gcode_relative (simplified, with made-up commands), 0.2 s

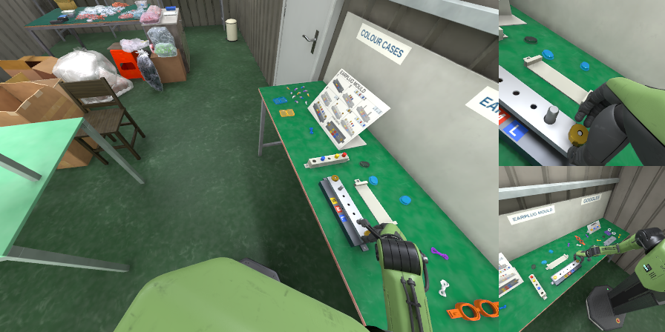R 414 -307 78, 15 9 -98, 72 -70 4, 37, tips 15 21 124, 24 73 125, 6 73 125, -10 40 66. Base. Camera 117 28 691, 54 23 -81, 39 -92 0

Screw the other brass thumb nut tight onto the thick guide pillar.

G91 G1 X0.1 Y1.0 Z0.2 A-6.6 B5.4 C9.4 S36.9
